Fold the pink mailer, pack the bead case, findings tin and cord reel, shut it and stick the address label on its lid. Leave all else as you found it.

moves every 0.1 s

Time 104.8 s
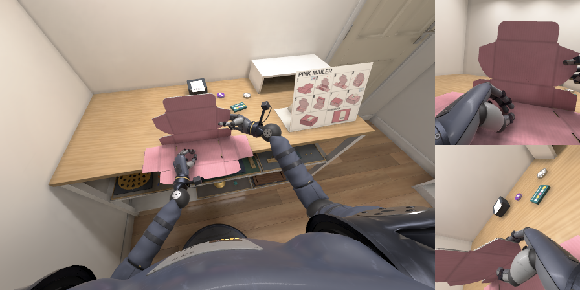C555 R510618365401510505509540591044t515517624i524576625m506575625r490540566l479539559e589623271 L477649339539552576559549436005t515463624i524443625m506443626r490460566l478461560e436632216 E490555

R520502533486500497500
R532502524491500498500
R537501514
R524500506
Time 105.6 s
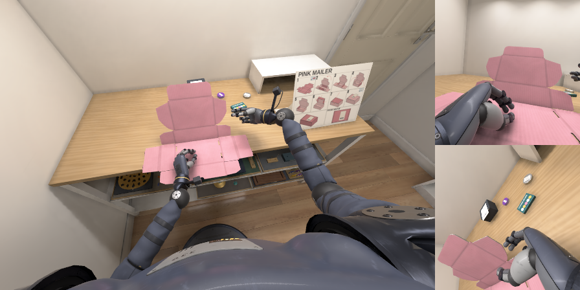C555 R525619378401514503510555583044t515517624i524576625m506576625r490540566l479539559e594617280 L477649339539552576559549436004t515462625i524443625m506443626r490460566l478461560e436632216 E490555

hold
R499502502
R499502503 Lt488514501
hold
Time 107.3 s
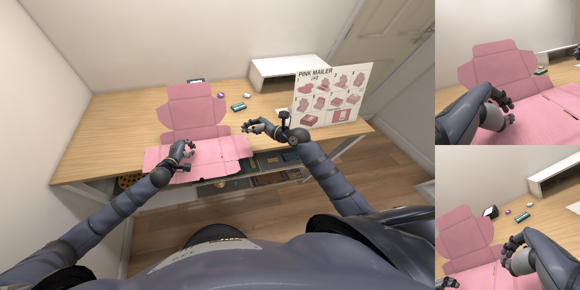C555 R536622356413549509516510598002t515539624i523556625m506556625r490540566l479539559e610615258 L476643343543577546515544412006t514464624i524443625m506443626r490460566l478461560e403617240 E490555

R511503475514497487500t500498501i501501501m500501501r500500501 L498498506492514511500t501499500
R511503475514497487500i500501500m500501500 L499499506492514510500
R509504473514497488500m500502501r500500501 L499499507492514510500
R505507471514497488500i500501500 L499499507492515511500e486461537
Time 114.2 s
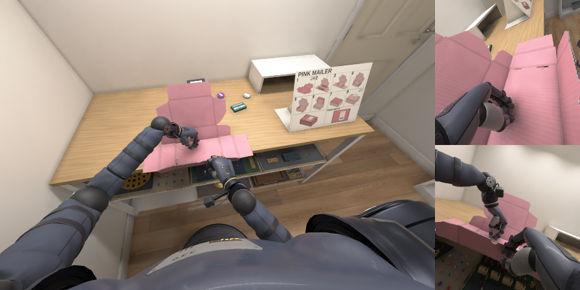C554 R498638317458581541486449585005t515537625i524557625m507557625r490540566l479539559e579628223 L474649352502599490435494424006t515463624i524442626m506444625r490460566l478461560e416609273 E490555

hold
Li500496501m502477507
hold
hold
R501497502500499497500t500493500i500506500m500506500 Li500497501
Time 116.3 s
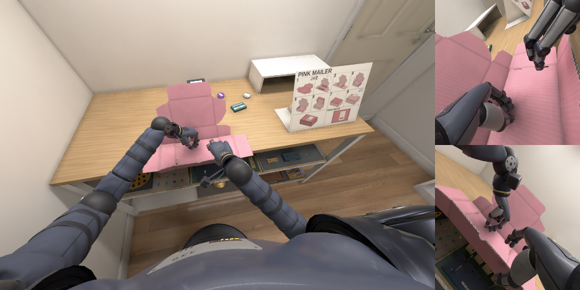C555 R503637330493594534456467584063t515507625i524586625m507586625r490540566l479539559e578631251 L475649352502599490435494424006t515463624i524443625m507443624r490460566l478461560e419612272 E490555

R498537515e505499499 L497513499
R498537513e502500498 L496496501499502502500
R498535511499501500500e498500497 L496476505501504504500i500501500m501477508
R497521506497503498500 L497464506505508507500m501484504
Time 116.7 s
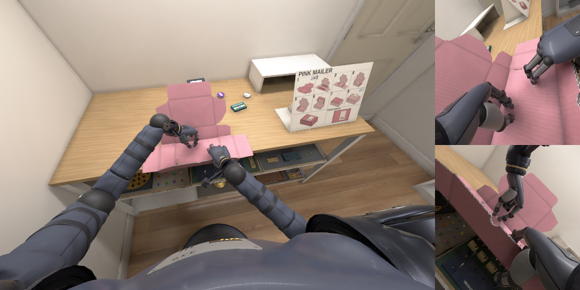C555 R502652335493594533457467584064t515507625i524586625m507586625r490540566l479539559e579631249 L474645352498600491433492426016t515463624i524443625m507423632r490460566l478461560e418610273 E490555

R498507501494505497500 L498460503507510508500m499513496
R498506499491506496500m500501501e487501513 L492463498506508506500m499521494
R498506500490506496500i500498501e492500519 L484466498504505502500m499520493
R499507500492504496500e495499514 L479477498500498495500
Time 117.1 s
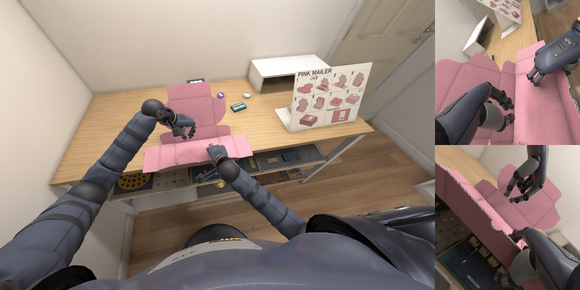C555 R501652335498596527463475589065t515507625i524588625m506587625r490540566l479539559e574632254 L470628352489599501425492434007t515464624i524443625m507439627r490460566l478461560e413604277 E490555

R500508500495502497500i500497501m500499501e497500506 L478488498496491490500
L478496497493489488500
Ri500498500 L479498497492488487500
Rt500505500i500497500m500497500r500500499 L479499497492488488500
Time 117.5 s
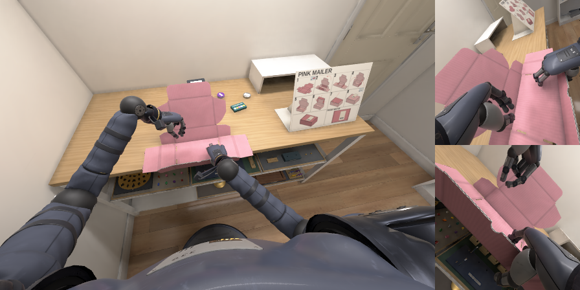C555 R501652335499597525464476590065t515507625i524587625m506587625r490540566l479539559e574631256 L463624350504600494433498426006t515464625i524443625m506443625r490460566l478461560e408605271 E490555

Rt500510499i500495500m500495499r500500497l500500497 L480500497493488488500
Rt500510499l501500497 L479499497493488488500
Ri500494500m500494499r500500497 L479499497493489488500
Ri500493500m500495500r500500497l501501498 L480499497493489488500
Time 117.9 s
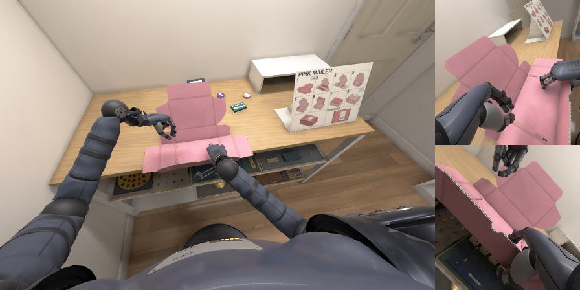C555 R501652335499597525464476590054t515517624i524587625m506584624r490540563l479539557e574631255 L453623348526595485449501414006t515464624i524443625m506443625r490460566l478461560e404606265 E490555

Rt500500501r500500497l500500498 L480501498493489488500
Rt500498501l500501498 L476507506493489487500
Rr500501499 L471513515495490487500
Rr500501500l500500501 L470516519496491487500
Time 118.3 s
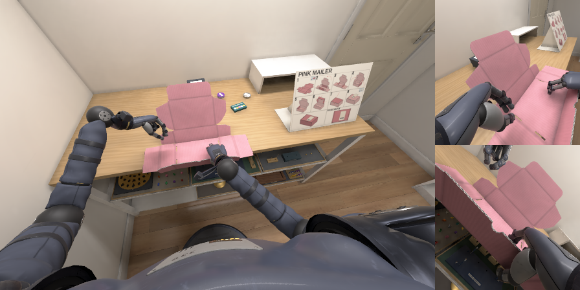C555 R501652335499597525464476590054t515516625i524586625m506583624r490540561l479540554e574631256 L444625349547587483464501407006t515464624i524444625m506443625r490460566l478461560e402608261 E490555

Rt500499500i500495501r500501501 L471516520496492487500
Rr500500502l500499502 L471516520496491487500
Rt500498500m500498501l500499502 L471517520496491487500
Rt500494500i500499500m500503501r500500502 L473520523496492488500
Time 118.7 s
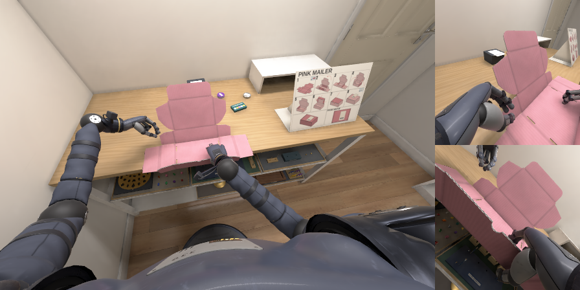C555 R501652335499597525464476590054t515515625i524586625m506583625r490541562l479540556e574631256 L433630357563576485475501403006t515464624i524444625m506443625r490460566l478461560e404607265 E490555

Rt500494500 L477523527497493490500
Ri500499500l501500501 L490526530498495494500
Ri500499500r500500501 L503527531
L521523525
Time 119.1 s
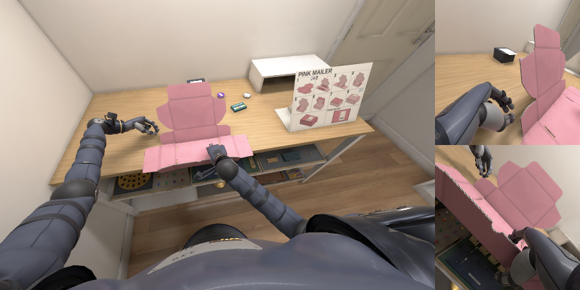C555 R501652335500597525464476590061t515509625i523587625m506584625r491541564l479539558e574631256 L427641370574566488483500401006t515464624i524444625m506443625r490460566l478461560e411600279 E490555

Rt500499500l500500501 L534517516
Rt500504500i500494501m500497501 L527509498500499501500
Rt500499500i500499501m500502501 L510499480501498501500
Rt500504500i500494501m500498501 L499494470501498500500
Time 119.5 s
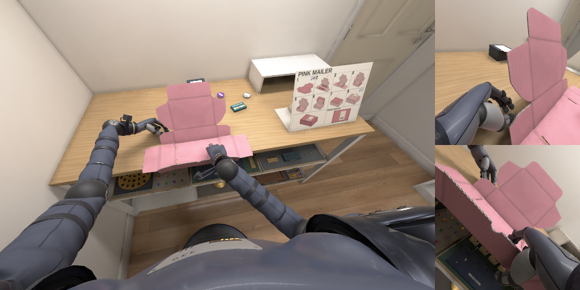C555 R501652335499597525464476590060t515510625i524587625m506584625r491541564l479539558e573631255 L437645371573567488484500401006t515464624i524444625m506443625r490460566l478461560e414606274 E490555

Ri500495500m500497501 L499493468501498499500
Rt500498500i500499500m500502500 L504495468502497501500
Rt500502500i500495500m500497500 L509497469503496502500
L514498471504494504500
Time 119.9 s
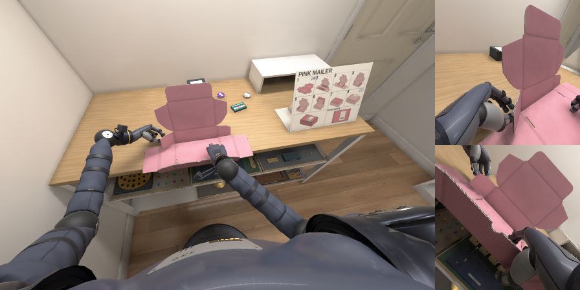C555 R501652335499597525464476590060t515510625i523587625m506584625r491541564l479539559e574631255 L439642355572569495489504401005t515463624i524444625m506443625r490460566l478461560e409616256 E490555

Rt500498500i500499500m500502501 L519499474504492506500
Rt500501500i500495500m500497501 L524497481505492509500
L526494489506493513500
Rt500497499i501499500m500502500 L526492498505495515500
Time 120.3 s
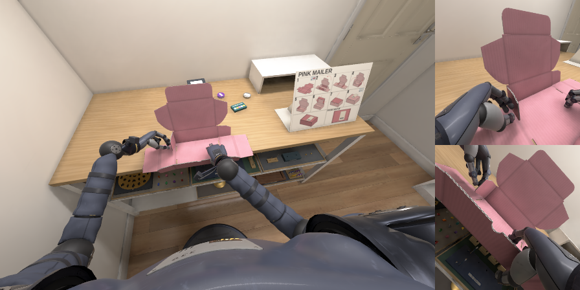C555 R501652335499597525464476590058t515512625i523586625m506584625r491541564l479539559e574631256 L447640347561578509500511401005t515463624i524443625m506443625r490460566l478461560e410621241 E490555

Rt500502499i501495500m500497500 L524492506504497517500
Rt500502500 L524492514503499517500
Rt500498501i500499501m500502501 L524494519502500515500i500499501
Rt500501501i500495501m500497501 L516496515501500509500
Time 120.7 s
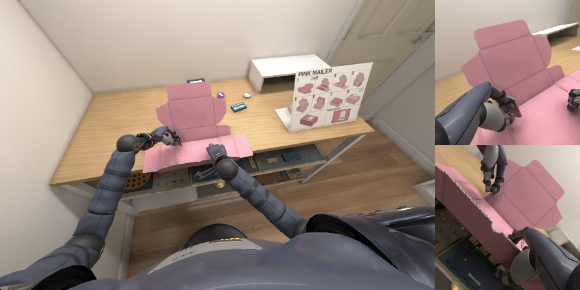C555 R501652335499597525464476590058t515512624i523586625m506584624r491541564l479539559e574631256 L457637352541590514500516401005t515463624i524444625m506443625r490460566l478461560e415622247 E490555

Rt500501500 L506499507
Rt500498500i500499500m500502501
hold
Rt500501500i500495500m500497500 L491505494499500495500
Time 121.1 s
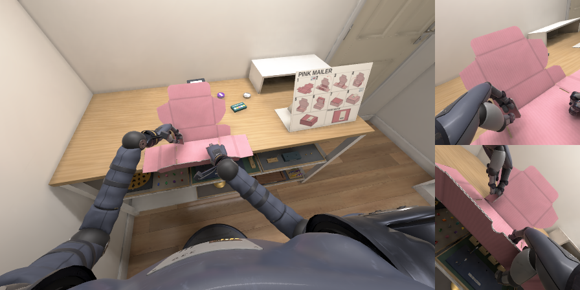C555 R501652335499597525464476590060t515510625i523587625m506584625r491541564l479539559e574631256 L458637353538591515499516401005t515464624i524443626m506443625r490460566l478461560e417622249 E490555

Rt500498499i500499500m500502500 L480508485498500488500
L469507479498501484500
Rt500502500i500494500m500497501 L462503476498501485500i500499500e477495469
Rt500499500i501499500m500501501 L459500475497501487500e478492470
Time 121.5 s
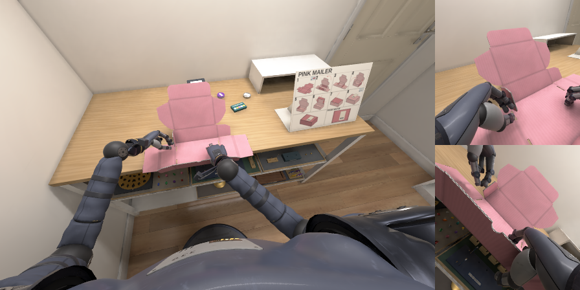C555 R501652335499597525464476590062t515509624i523587625m506585624r491541564l479539559e574632256 L449639346553584513501514401006t515464624i524443626m506443625r490460566l478461560e408621238 E490555

L461499475497502488500i500500499
Rt500503500i500494501m500497501 L473502469499503490500
L489507462501505491500
L499510457502506491500
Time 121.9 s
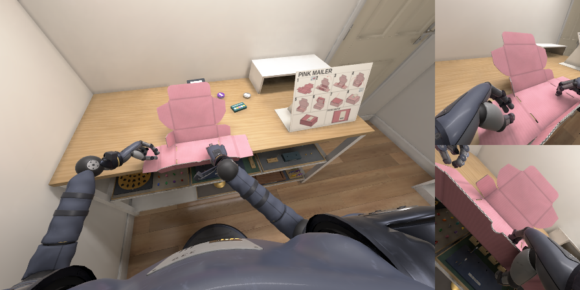C555 R501652335499597525464476590058t515512624i523586625m506584625r491541564l479539559e574631256 L436639330568573509499513401006t515464624i524443625m506443625r490460566l478461560e402618223 E490555

L501511457502506491500
L501512457502506492500
L502513458502506492500
L507516460501504494500
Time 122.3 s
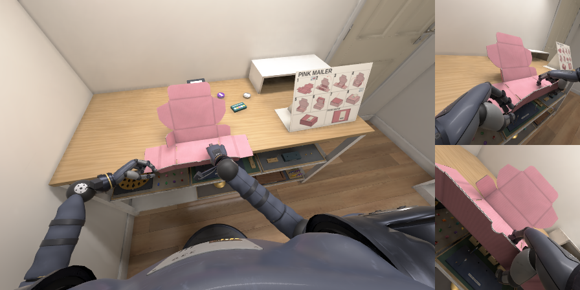C555 R501652335499597526464476590057t515513624i523586626m506583625r491541564l479539559e574631256 L437643313576565506493516402006t515464624i524443625m506443625r490460566l478461560e405618206 E490555

L512519465
L524518480500501499500
L534514498
Rt500495500i501500500m500502500 L528508505
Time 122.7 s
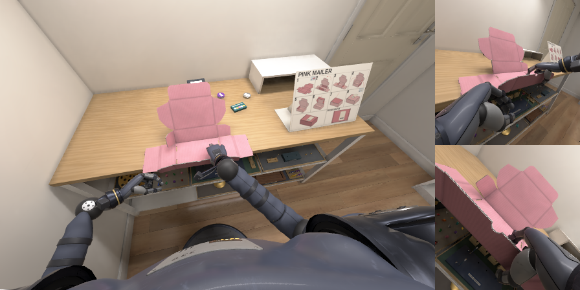C555 R501652335499597526464476590057t515513624i523586626m506583625r491541564l479539559e574631256 L445650301579562505492518402006t515464624i524443625m506443625r490460566l478461560e412619198 E490555

Rt500501500i500495500m500498500
Rt500501500
Rt500497500i500499500m500502500
Rt500501500i500495500m500497500 L500501502
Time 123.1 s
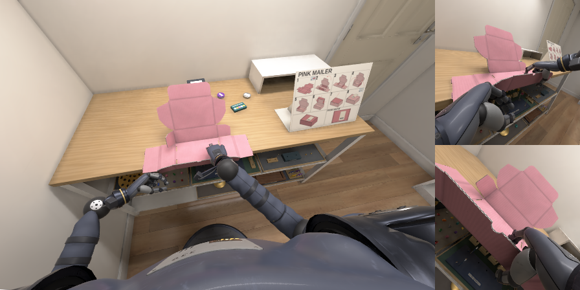C555 R501652335499597525464476590058t515512624i523586625m506584625r491541564l479539559e574631256 L449651302579562504491518402006t515464624i524443625m506443625r490460566l478461560e413620198 E490555

hold
Rt500498500i500499500m500502501 L499499505
Rt500501500i500494500m500497501 L493495515
L489491525e494505523
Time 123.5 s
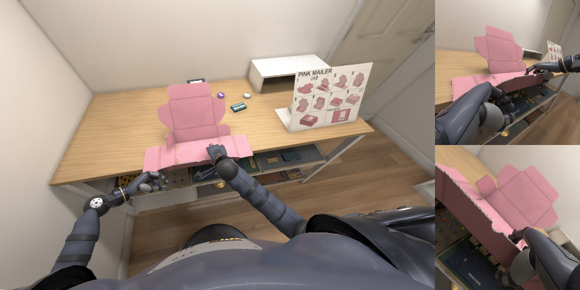C555 R501652335499597525464476590059t515511624i523587625m506584625r491541564l479539559e574631256 L449650303579562504491518402006t515464624i524443625m506443625r490460566l478461560e412620201 E490555

Rt500497500i500499500m500502501 L488490529
Rt500502500i500495500m500497500 L490491530499501502500
Rt500497500i500500501m500503501 L493492531498503505500
Rt500497500r499500502l500500501 L497493532497504507500
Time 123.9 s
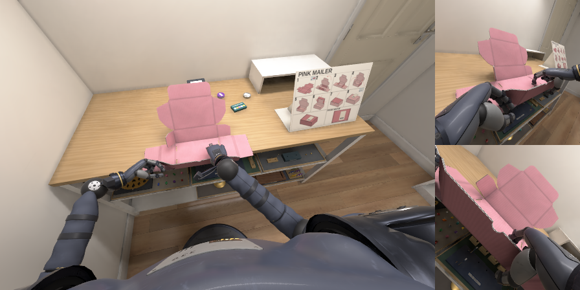C555 R501652335500597525464476590059t515511624i523587625m506584624r491541564l479539559e574631256 L444646316577564502488516402005t515464624i524443625m506444625r490460566l478461560e408621214 E490555

L502494532497503510500
Ri501499500m501503501r500499501 L509494530497501512500m500499501
Ri501498500 L516493527497498513500i500500501
Rm501503501 L521492522497496515500
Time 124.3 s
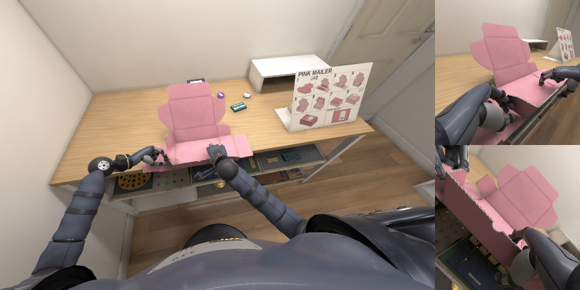C555 R501652335499597525464476590063t515508624i524588625m506585625r490540566l479539560e574631256 L447643328565576497485509402005t515464624i523444625m506443626r490460566l478461560e404620228 E490555

L523491515497496516500
Rm500504501 L524491508496496516500
Ri500497500 L524492504494497516500i501498501
L523494501492499516500i501498500
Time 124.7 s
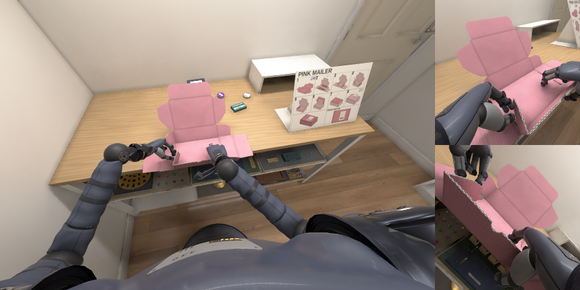C555 R501652335500597525464476590064t515508624i524588625m506585625r490540566l479539560e574631256 L456640332546589494489500401005t515464624i523444626m506443626r490460566l478461560e406620238 E490555

Rm500504501 L523495498491501515500
Ri501496501 L519497497492502512500
Rm500505502 L511499498495502507500
Ri501495501 L503500500t501500500
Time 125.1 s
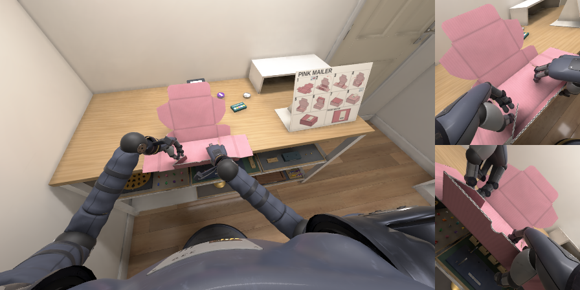C555 R501652335499597525464476590065t515508624i524588625m506587625r490540566l479539560e573631255 L463638331530594485488488401006t514463624i524443625m506443626r490460566l478461560e409619249 E490555

Li499501500
L495502502501500497500
Rm501500500 L486504504505499491500t502501500
Ri500495500m500499500 L476506504508499485500
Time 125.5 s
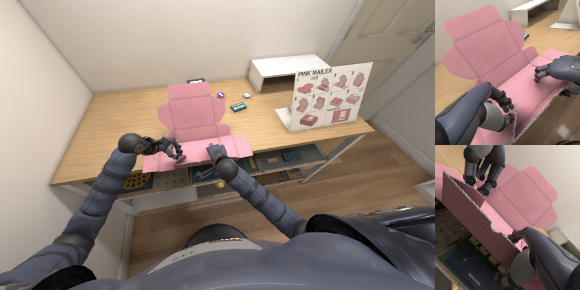C555 R501652335499597526464476590066t515507624i524587626m507589626r490540566l479539560e573631255 L461638331535593487488491401005t515463624i523443625m506443626r490460566l478461560e408619245 E490555

L469506503509499483500
Rm500498500 L463503499508500483500
Rm500498499 L455497492506501483500t499500500e483492468
Ri500495500m500497499 L457494490504502486500
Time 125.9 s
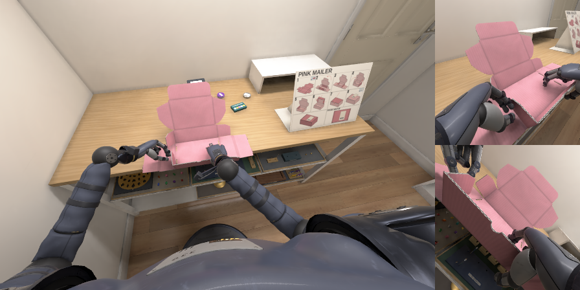C555 R501652335499597525464476590065t515507624i524587625m506589626r490540566l479539560e574631255 L446639330557582497487505401006t516463624i523443625m506443626r490460566l478461560e401617231 E490555

Rt500499500 L476496494502501492500
Ri500494500m500498500 L494500499
hold
Rm500498500
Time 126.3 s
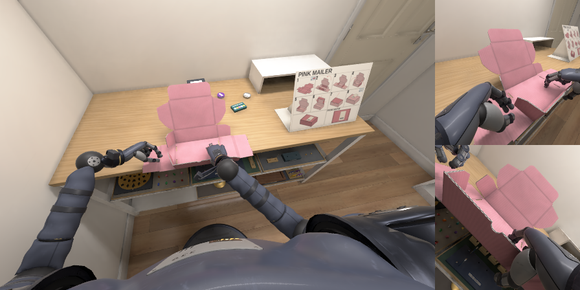C555 R501652335499597525464476590065t515507624i523587625m506587625r490540566l479539560e574631255 L440637328562578498487508401006t515463624i523443625m506443626r490460566l478461560e399616227 E490555

Ri501494501
hold
L500501502
Rt500501500 L499502502
L499502502
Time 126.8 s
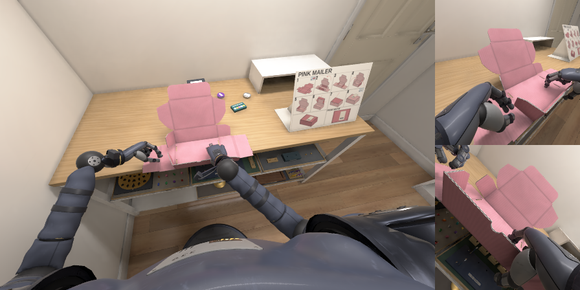C555 R501652335499597525464476590064t515507624i524587625m506586625r490540566l479539560e574631255 L440638328562578498487508401006t515463624i523443625m506443626r490460566l478461560e399616228 E490555

hold
hold
R502511499500498500500 L494502488502494497500t500503500i500497500m500498499
R503512499504495501500 L487503475505489493500t500511500i500489500m500489499
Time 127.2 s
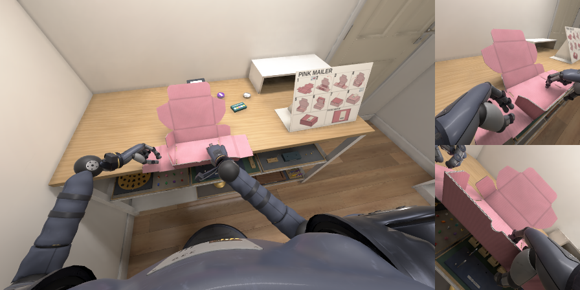C555 R501652335497596529463472588063t515507624i524586625m506585625r490540566l479539560e575631254 L439638325565576503493510401008t515465624i523442625m506442625r490460566l478461560e399616224 E490555

R503512498505494501500m500501501 L485504468506487491500t500519500i500482500m500481500
R502512499505494501500i500494500m500501500 L485504470505486490500i500483500
R502510500502496500500 L485505471505486490500
Rm500501501 L486505470505487491500
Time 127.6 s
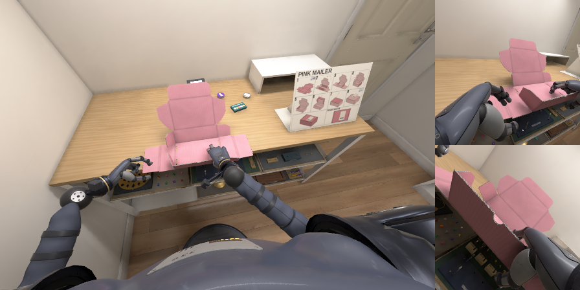C555 R502653335492593537458463583064t515507624i524587625m506586625r490540566l479539560e581630252 L432639312572565524515519403043t515482624i523424625m506424626r490460566l478461560e405616201 E490555

L486507470505487491500
R500508499 L487512472505487491500
L491526480503491493500
L496540490502495496500
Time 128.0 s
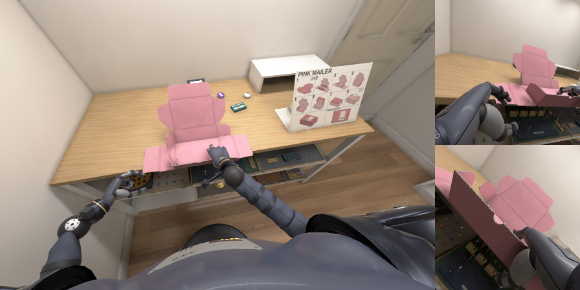C555 R502653336492593537458463583064t515507624i524587625m506586625r490540566l479539560e581630252 L427647302573555539533522408044t515483624i523423625m506423626r490460566l478461560e419617186 E490555

Ri500493500m501501501 L499548501
L502547509500499499500
L503535524
L503519535
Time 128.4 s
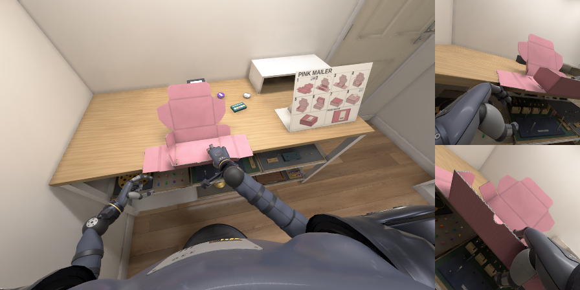C555 R502653336492593537458463583064t515507624i524587625m506586625r490540566l479539560e581630252 L428663306574554541534522409045t515483624i523423625m506423626r490460566l478461560e427624194 E490555

L501492527
L500470510499501501500
Ri501493500m501501501 L499459509501506503500m500493500
Ri501492500 L498460512502512505500m501490500
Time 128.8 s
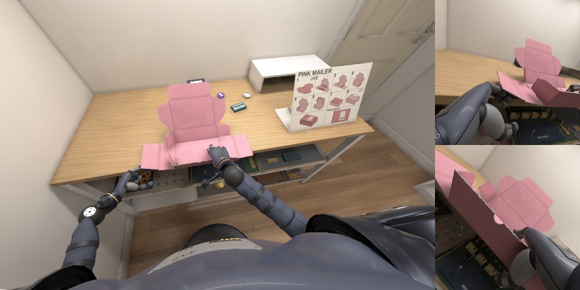C555 R502653336492593537458463583064t515507624i524587625m506587625r490540566l479539560e581630252 L429654313574555539532523408042t515483624i523423625m506429625r490460566l478461560e421623198 E490555

L499468512501516506500i501501500m501491500
L500473511502518507500m500498500
L502477511505517508500m500501500
R501508499496500498500 L505481512507516508500m500502500
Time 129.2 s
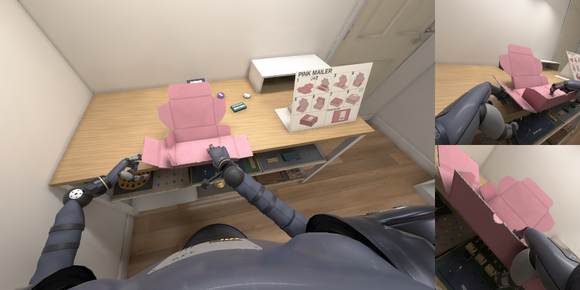C555 R502653336492593537458463583064t515507624i524587625m507587625r490540566l479539560e581630252 L429641317575562522503531405044t515483624i524425625m506422625r490460566l478461560e409620206 E490555

R499506500492503497500i500492500 L507484512509515507500i500499500m500502500
R498505500488506495500m500500501 L508485512510514507500
R497504500485508493500 L508487512511514508500i500498500
R497504500484508493500e477501522 L508487512511513507500
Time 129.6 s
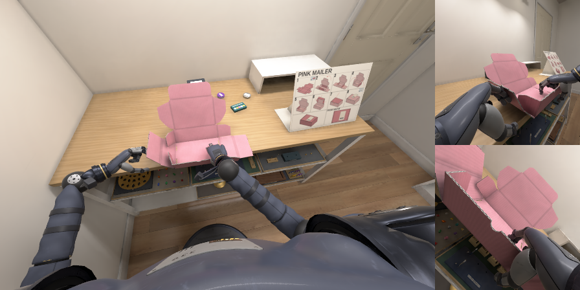C555 R501652336498596527463475590064t515507624i524586625m507587626r490540566l479539560e574631255 L432636322572567517482542411044t515483624i524425625m506424625r490460566l478461560e405620216 E490555

R497505500483508494500e483498529 L508490511511513506500
R497505500483508494500e485495532 L509494511511513506500i501497500
R498506500483508494500e485493532 L509496511511513505500
R498506500483508494500i500495501e485492531 L509496510511513505500
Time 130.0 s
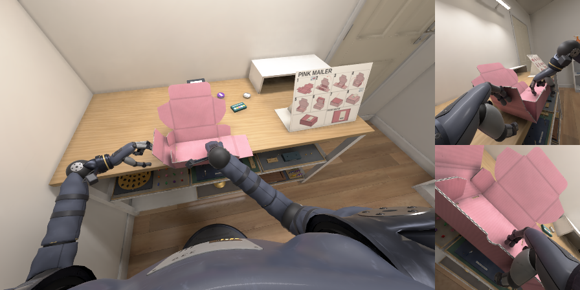C555 R499650336505600508474494596063t515507624i524584625m507587626r490540566l479539560e568630268 L436632326569571515461554425044t515483624i524424625m506424625r490460566l478461560e404620226 E490555

R498506500482507494500m499500500e485491530 L509496510511513505500
R499506500483507495500e487491527 L508495510511513505500
R500508499487504496500i500497501e492494516 L509495510510514505500
Ri500498501e496498506 L511496510510514505500i500498500
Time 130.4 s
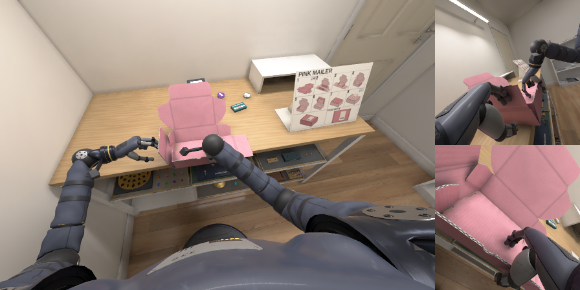C555 R499648336509599490483512598062t515507624i523583626m506587626r490540566l479539560e563626278 L440630329566574513441561447044t515483624i524424625m506424625r490460566l478461560e405619235 E490555

Ri500500501 L513496510510513505500
Rm501500499 L514497510510513505500
Ri500501500 L515497510510514506500
L517498510509514506500i499498501
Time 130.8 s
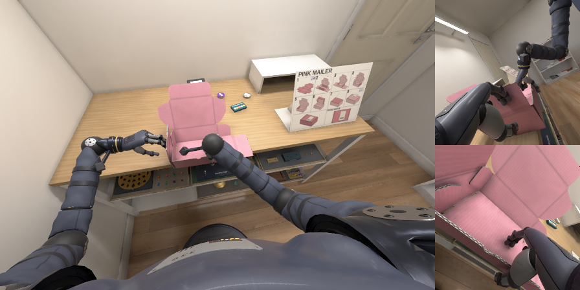C555 R498648336509599490483512598062t515507624i523583626m506587625r490540566l479539560e563626279 L445628333563577512429563467044t515483624i524423625m506424625r490460566l478461560e406617246 E490555

Ri501502500 L522501510508512507500
L527505510506510509500
Ri501502500 L526515509503506508500
Ri501503500 L522523508501502506500
